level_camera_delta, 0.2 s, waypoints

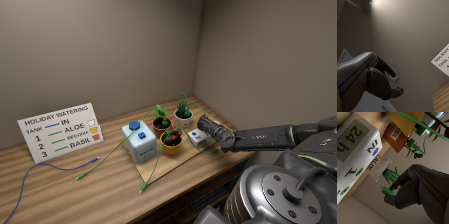R 177 483 570, 23 18 96, -97 6 22, 3, tips 13 29 104, 13 50 105, 5 38 53, -8 36 47, -19 35 42. L -493 372 95, -58 53 62, 23 83 -50, 14, tips 13 -21 105, 13 -58 105, 6 -37 62, -8 -33 55, -18 -34 49. Base. Head -46 37. Camera 623, 0 61 79, 100 0 0

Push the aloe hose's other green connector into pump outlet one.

R461499513500493501497t502516494i502484494m500500500r500500500l501500500 L500500500t500500500i500500500m500500500r500500500l500500500 B499504479
